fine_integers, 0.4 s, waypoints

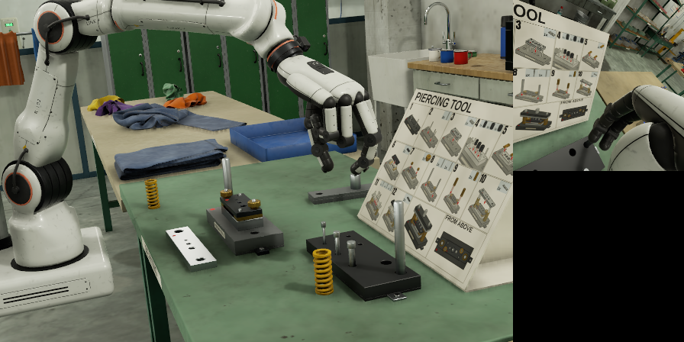R 582 -472 193, 3 -5 -100, 57 -82 5, 42, tips 21 35 176, 34 98 178, 9 98 178, -14 57 94, -31 55 84. Base. Camera 129 -1501 469, 27 93 -24, 95 -30 -9
58180,-47222,19313,29473,9284,193,4228,2144,3461,17638,3382,9805,17777,935,9834,17783,-1415,5734,9361,-3055,5491,8436,0,0,0

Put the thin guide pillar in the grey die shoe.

61934,-58736,18127,29413,9146,332,4223,2118,3542,17651,3325,9850,17775,937,9825,17782,-1426,5752,9284,-3016,5497,8449,-10,4,2
